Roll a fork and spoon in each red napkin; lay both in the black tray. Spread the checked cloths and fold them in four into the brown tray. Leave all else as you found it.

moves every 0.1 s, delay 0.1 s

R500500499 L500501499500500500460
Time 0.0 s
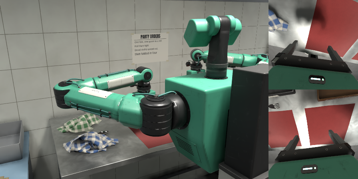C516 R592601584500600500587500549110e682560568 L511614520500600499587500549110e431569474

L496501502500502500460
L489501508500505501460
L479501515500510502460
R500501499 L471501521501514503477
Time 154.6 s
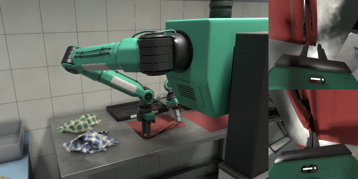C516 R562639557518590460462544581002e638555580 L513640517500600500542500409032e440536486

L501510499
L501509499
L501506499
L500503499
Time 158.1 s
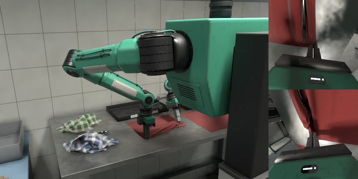C516 R562639557518590460462544581002e638555580 L513644517500600500542500409004e441539486

R500499499 L499494502498500499500
R500498500 L498491503497500498500e499489501
R500498500 L498489504495500498500
R500498500 L497490506494500497500
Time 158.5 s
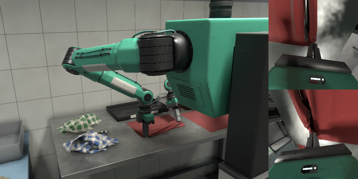C516 R562638558518590460462544581002e638555580 L512641518502600496542496409003e440537486

R500499500 L496492508493500497500
R499501501 L494495509493500497500
R499502501 L494496510493500496500
R499503501499500499500 L495496510493500496500
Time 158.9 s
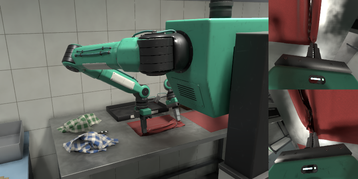C516 R562638558518590460462544581002e638554580 L510638522506599486541485410003e440534487

R499503501 L495498510492500497500
R499503501 L495501510492500497500
R499503501 L495504510493500497500
R499503501499500500500 L495507509493500497500
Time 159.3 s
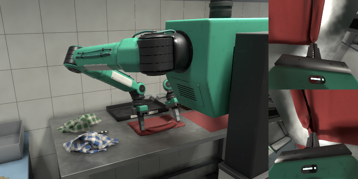C516 R561639559519589459463545581002e637555580 L508637527511596474540472413003e441535488

R499503501 L495507509493500497500
R500503501 L495507510493500497500
R500503501e496498501 L495507510494500497500
R499502501499500500500 L496506507495500498500
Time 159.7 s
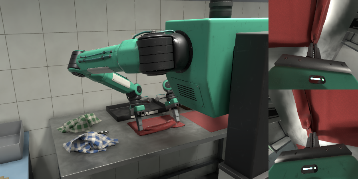C516 R561640560519589458463546581002e636556580 L506640531516592464538461416003e444540490

R499501501 L497504504497500498500
L498502502498500499500
hold
hold
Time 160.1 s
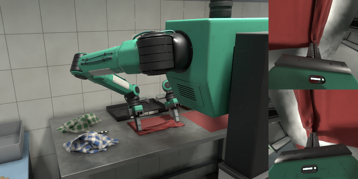C516 R561640560519588457463547580002e635555580 L504641533518590460537456418003e446543492

hold
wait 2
R501501499500500499510 L500501499500500500510
L501501499500500500509
hold
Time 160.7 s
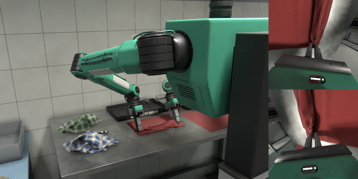C516 R561640560520588457463547580012e635555580 L504641533518590460537456418013e446543492

hold
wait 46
R500499499 L500499499
R500496499 L500496499
R500495499 L500496500
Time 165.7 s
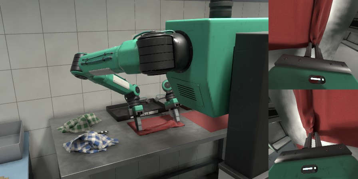C516 R561640560520588457463547580012e635555580 L504641533518590460537456418012e446543492

L500498500
hold
L500500499
hold
R500498500500500500540 L500498499500500500540
R500493501500500500540 L500493500500500500540e499492501
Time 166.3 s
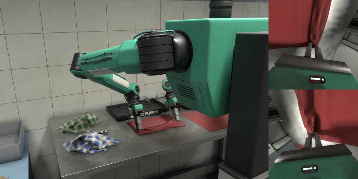C516 R561639560520588457463547580012e635555580 L504640533518590460537456418012e446542491

R498490499502500501540 L501490501502500501540
R495490496506500503526 L504490502505500502524
R491492493510500505500 L508493501508500504500
R489497490512500506500 L511496500511500505500
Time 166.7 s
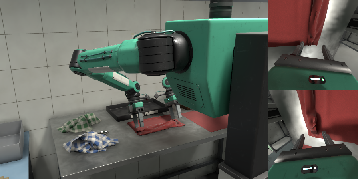C516 R560635560518590461462543582066e636553581 L505636534517591463538459417066e445539492

R488500488514500506500 L513499499513500506500
R488501487514500507500 L513500500514500506500
R487501487514500507500 L513501499514500506500e504486506
R488501488514500507500 L513501499513500506500e506487508
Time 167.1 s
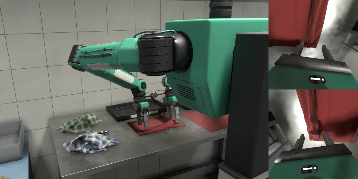C516 R555634557511597477460526588066e635551582 L509635534510597478541476412066e445534492

R489500489513500506500e490498501 L512500500512500506500e506492507
R492500491510500505500e491498501 L510500500509500504500
R494500494506500503500 L506500499506500502500
hold
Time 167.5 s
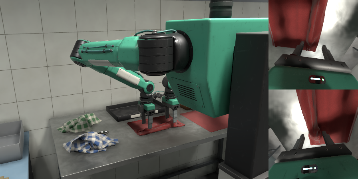C516 R549634552501600498458502591066e632551582 L515634535501600498542498409066e447530495

hold
hold
hold
R500503499500500500494 L501503500500500500497
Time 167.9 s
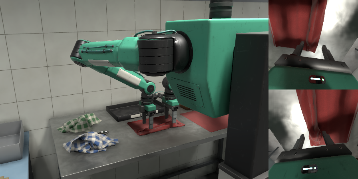C516 R549634551500600500458500591066e631551582 L515635534500600500542500409066e447530495

R499507500 L501507500
R498512500 L501512501
R498515500 L500514501
R498516500 L501515501
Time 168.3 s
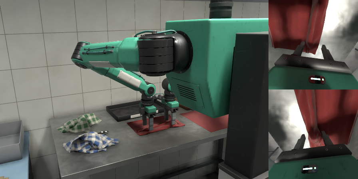C516 R548637551500600499458501591060e630552582 L516638535500600500542500409063e448532495

R498515500 L501515501
R498512500 L501512501
R499509500 L501509501e504504503
R500505499 L501505500e503499503
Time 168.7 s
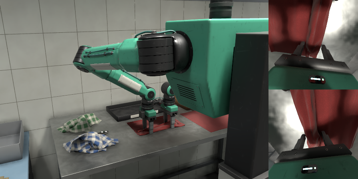C516 R547643552500600500458501591060e629556581 L516644536500600500542500409063e449536496

L500502499e501499501
hold
hold
R500501500501500500497 L500500499500500500497
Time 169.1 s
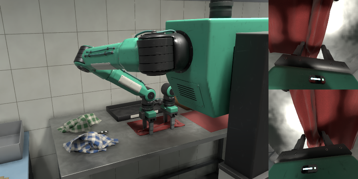C516 R547644552500600500458501591060e628556580 L516644536500600500542500409063e450536497

hold
L500500500500500500497
R500500499500500501497
L500501499500500500497
